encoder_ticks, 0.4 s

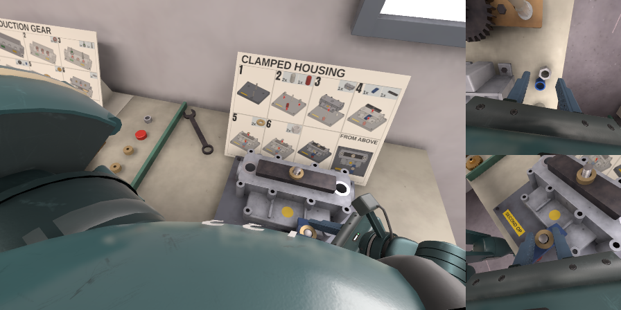R joints 61 41 -96 126 -127 38 7, 311 23 961, 8 70 -71, 99 -12 -1, 33. L joints 81 126 -126 71 -66 52 -143, -32 712 903, 0 -1 -100, -98 -21 0, 48. Torso joints 499. Base. Head 38 52. Camera 89 46 1420, 49 38 -79, 62 -79 0
2746,2518,956,3477,607,2482,2128,33,2965,3480,615,2858,1295,2645,421,48,499,0,0,2048,2481,2639

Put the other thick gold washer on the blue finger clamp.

2730,2515,951,3463,594,2471,2121,0,2964,3480,615,2859,1295,2645,421,48,499,0,0,2048,2481,2639
